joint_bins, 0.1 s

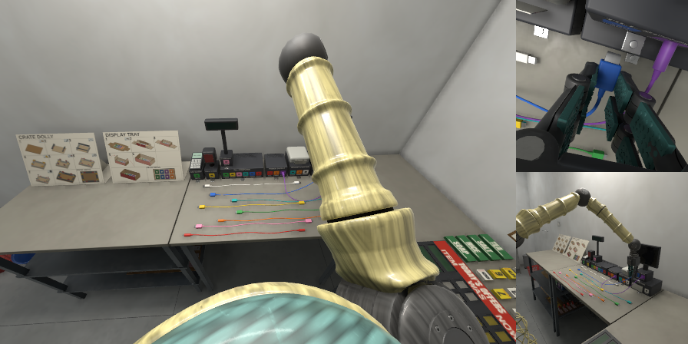R joints 119 13 -48 91 54 -46 -54, 644 -722 138, 4 -2 -100, -42 -91 0, 20. Torso joints 728. Base. Head -27 42. Camera 126 -39 763, 66 -34 -67, -46 -89 0

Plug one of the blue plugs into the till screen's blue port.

128 128 128 128 128 128 128 0 128 128 128 128 128 128
